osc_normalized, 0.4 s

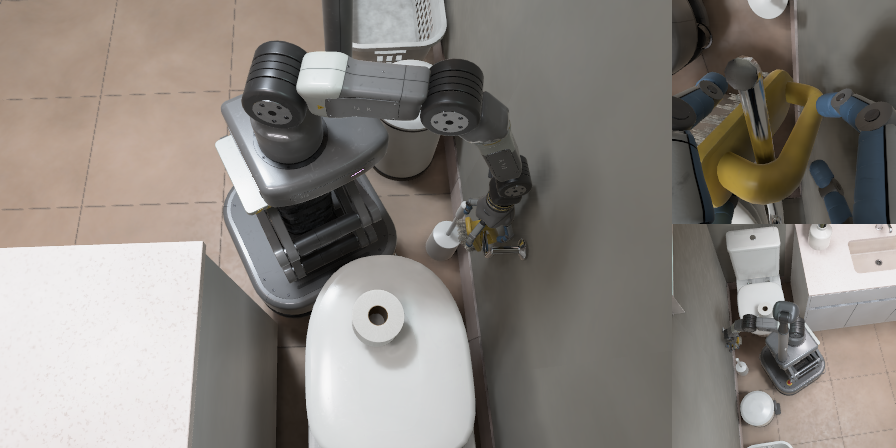R 307 351 38, 11 -1 -99, 96 27 10, 86, tips 0 -60 123, 40 0 123, 0 40 123, -59 0 124. Camera 494 -111 1096, -32 13 -94, 45 89 -3

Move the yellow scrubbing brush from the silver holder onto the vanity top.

[0.015, -0.022, -0.013, -0.003, -0.018, 0.014, -0.37, 0.000, 0.000, 0.000, 0.000, 0.000, 0.000, 0.000, 0.000, 0.000, 0.000, 0.000, 0.000]
